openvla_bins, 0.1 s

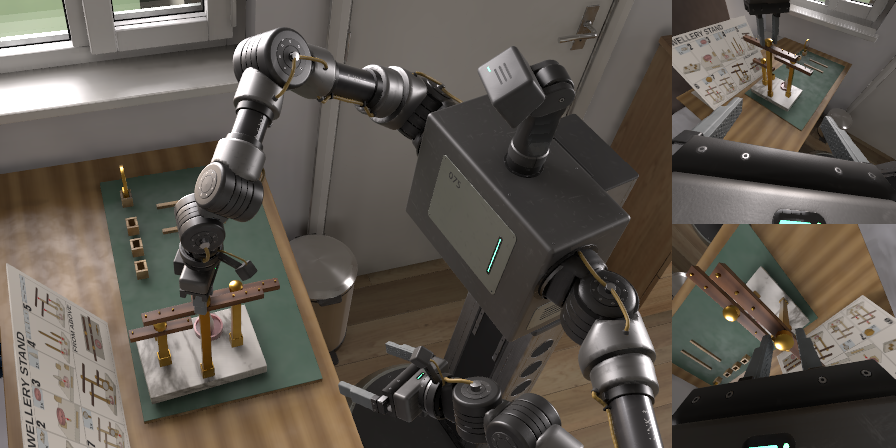R -235 133 1435, -9 65 76, -16 74 -65, 33. L 56 236 1315, -73 -17 66, 66 -43 61, 110. Base. Camera 1503, 9 -64 -76

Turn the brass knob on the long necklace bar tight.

128 128 128 128 128 128 74 128 128 128 128 128 128 255 128 128 128
